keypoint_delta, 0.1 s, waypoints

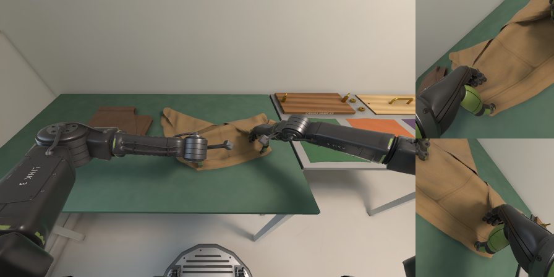R 212 535 438, 0 100 1, -42 -1 91, 57, tips 15 11 124, 21 82 126, 4 83 125, -13 83 122, -28 86 109. L -36 533 376, 0 100 2, 15 2 -99, 62, tips 15 -9 124, 21 -86 125, 4 -86 125, -13 -87 122, -28 -88 109. Base. Head 0 48. Camera 1312, 0 75 67, 100 0 0

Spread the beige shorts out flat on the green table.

R499505501505499493501501501t501500500i500500500m500500500r500500500l500500500 L500505501498499503500500495t500501500i500500500m500500500r500500500 B500500500 E502499
